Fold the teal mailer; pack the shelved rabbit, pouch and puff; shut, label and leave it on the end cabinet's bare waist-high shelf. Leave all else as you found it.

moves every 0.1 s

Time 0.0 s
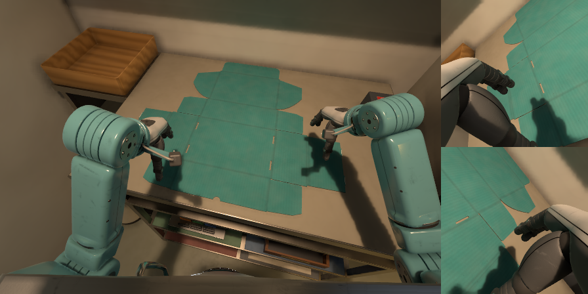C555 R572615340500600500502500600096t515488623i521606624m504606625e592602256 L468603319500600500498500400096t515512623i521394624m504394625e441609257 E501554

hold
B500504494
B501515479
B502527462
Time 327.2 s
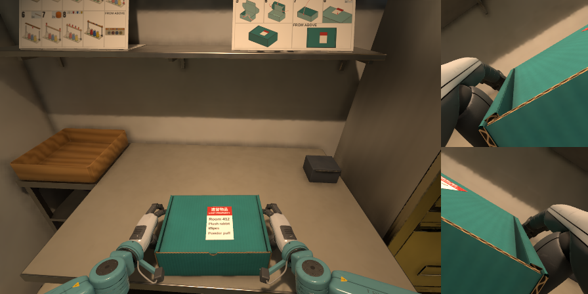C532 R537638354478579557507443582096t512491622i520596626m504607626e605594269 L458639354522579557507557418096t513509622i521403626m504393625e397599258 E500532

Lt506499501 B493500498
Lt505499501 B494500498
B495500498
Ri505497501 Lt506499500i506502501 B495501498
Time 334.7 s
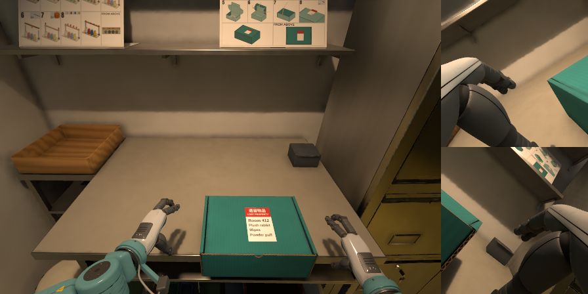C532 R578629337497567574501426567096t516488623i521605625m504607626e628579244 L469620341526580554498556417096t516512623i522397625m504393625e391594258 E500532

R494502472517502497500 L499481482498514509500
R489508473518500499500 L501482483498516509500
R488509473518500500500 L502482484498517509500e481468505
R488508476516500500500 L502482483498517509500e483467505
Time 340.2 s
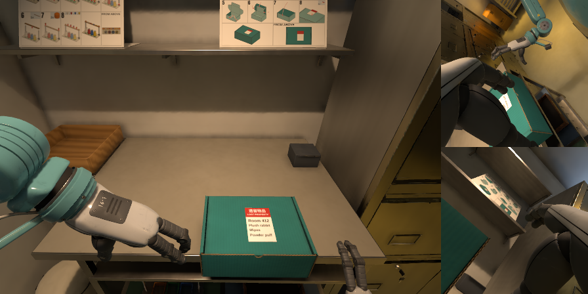C532 R572631318501532595500405532096t515464606i521630607m504631609e619594239 L472579297499599517400499498096t516512623i521394624m504393625e380545273 E500532

R468515502514500500500e465533512
R463518502516500499500
R460519502516499500500
R459519502516499500500
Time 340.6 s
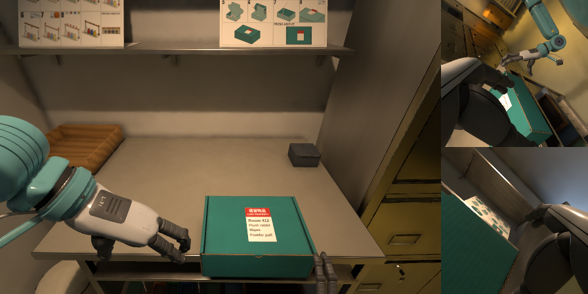C532 R558637319501511599499401511096t515464606i521630607m504631609e601609244 L472579297499599517400499498096t516512623i521394624m504393625e381544273 E500532

R457514507512500500500
R456509514506500499500
R462505520
R469503521500500500500
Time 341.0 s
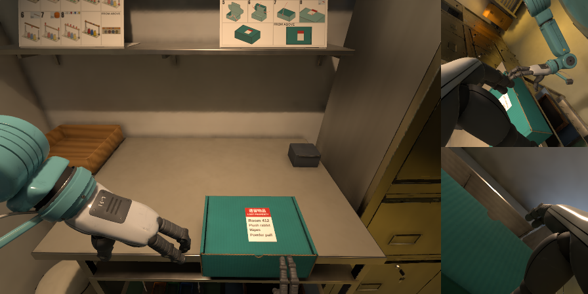C532 R538641324500496600499400496096t515464606i521630607m504631609e579616251 L472579297499599517400499498096t516512623i521394624m504393625e381544273 E500532

R480501520
R490500517
R497501511
hold
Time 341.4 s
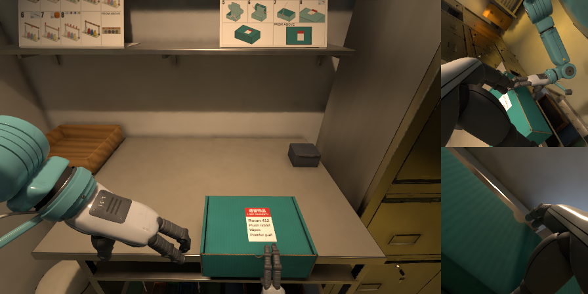C532 R532641331500496600499400496096t515464606i521630607m504631609e570616255 L472579297499599517400499498096t516512623i521394624m504393625e381544273 E500532

hold
hold
Rt500504504i500495504m500494504
Rt500505505i500494505m500494505
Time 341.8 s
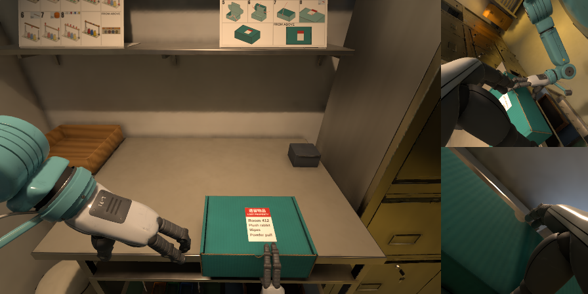C532 R532642332500496600499400496096t515465608i521628609m504628611e570616255 L472579297499599517400499498096t516512623i521394624m504393625e381544273 E500532

Rm500494504
Rt500503503i500495504m500495504
Rt500503502i500495504m500495504
Rt500503502i500495504m500496504
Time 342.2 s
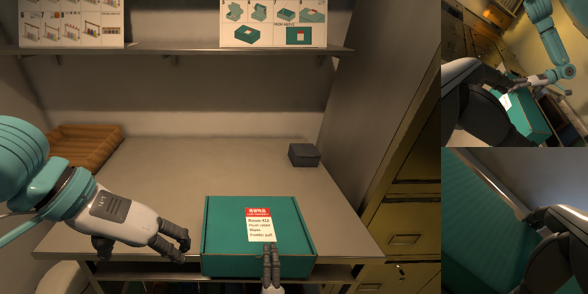C532 R532642331500496600499400496096t515469612i521622614m504622615e570616255 L472579297499599517400499498096t516512623i521394624m504393625e381544273 E500532

Rt500503502i500495504m500495504
Rt500503502i500495504m500495504
Rt500503502i500495504m500494504
Rt500503502i500499500m500494503
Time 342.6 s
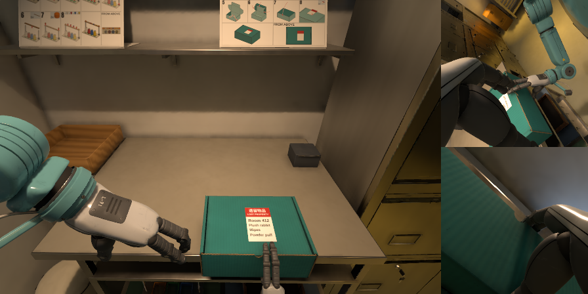C532 R532642331500496600499400496096t515474615i521617618m504616620e570616255 L472579297499599517400499498096t516512623i521394624m504393625e381544273 E500532

Rt500504502i500499500m500494503
Rt500504502m500494503
Rt500504502
Rt500504502m500495502
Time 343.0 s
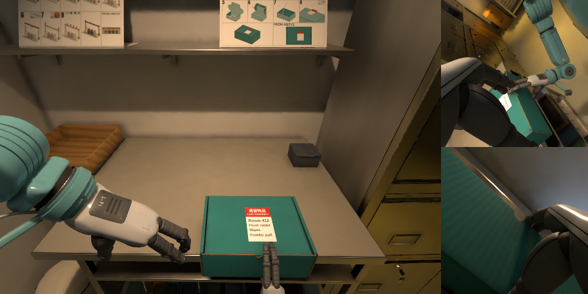C532 R532642331500496600499400496096t515479618i521617617m504608624e570616255 L472579297499599517400499498096t516512623i521394624m504393625e381544273 E500532

Rt500503502m500495501
Rt500503502
Rm500501500
Rt500504502
Rt500504502
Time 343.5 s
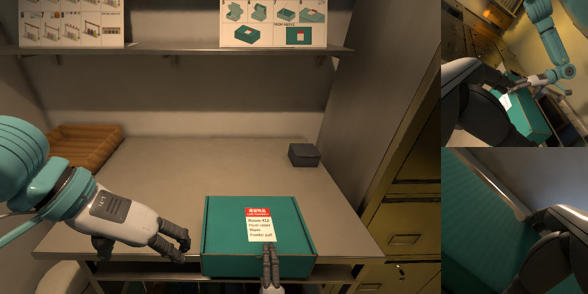C532 R532642331500496600499400496096t515483620i521617617m504607625e570616255 L472579297499599517400499498096t516512623i521394624m504393625e381544273 E500532

hold
Rt500505501i500494502m500497500
Rt500514503i500489504m500494501
Rt500522504i500485505m500490501
hold
Ri500487504m500491501
hold
Rt500518503
Ri499489504
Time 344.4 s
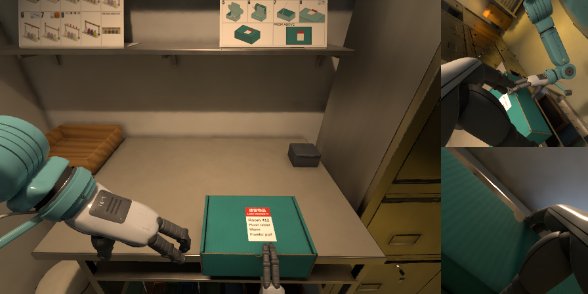C532 R532642331500496600499400496096t515489622i521612619m504604625e570616255 L472579297499599517400499498096t516512623i521394624m504393625e381544273 E500532

hold
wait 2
R500498500
R500495500
R501489500501500500500
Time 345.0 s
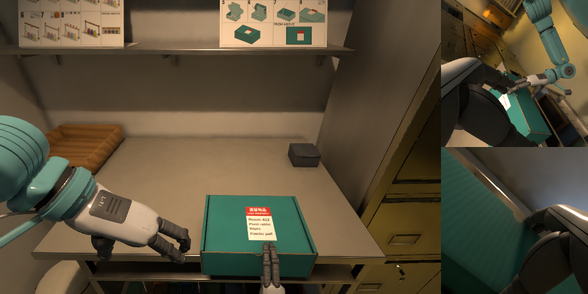C532 R532640331500496600499400496096t515489622i521612619m504604625e572616255 L472579297499599517400499498096t516512623i521394624m504393625e381544273 E500532

R502482499503500500500
R505475497504500500500
R509468493504500500500
R514463490504500500500
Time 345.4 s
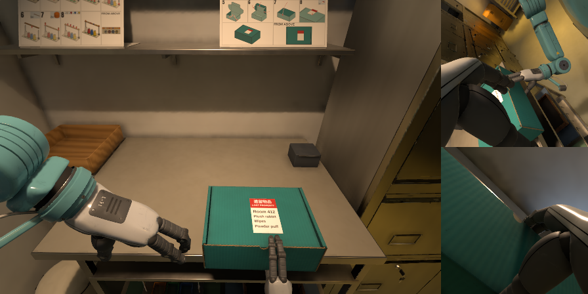C532 R534631330501493600499400493096t515489622i521612619m504604625e582614254 L472579297499599517400499498096t516512623i521394624m504393625e381544273 E500532

R517460488504500500500
R518461487
R521465483503500501500
R525471479
